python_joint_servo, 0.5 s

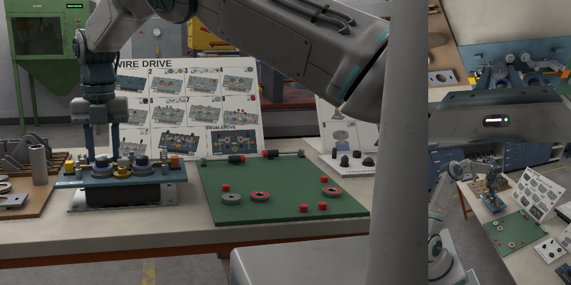R joints -51 59 -31 60 28 68 25, 593 401 93, 0 0 -100, -4 -100 0, 39. Torso joints 541. Base. Camera -304 320 358, 95 -17 -27, -17 -98 -1
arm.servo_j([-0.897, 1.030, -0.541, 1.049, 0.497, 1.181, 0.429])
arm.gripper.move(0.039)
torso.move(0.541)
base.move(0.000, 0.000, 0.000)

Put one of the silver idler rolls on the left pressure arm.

arm.servo_j([-0.900, 1.045, -0.546, 1.053, 0.509, 1.167, 0.423])
arm.gripper.move(0.030)
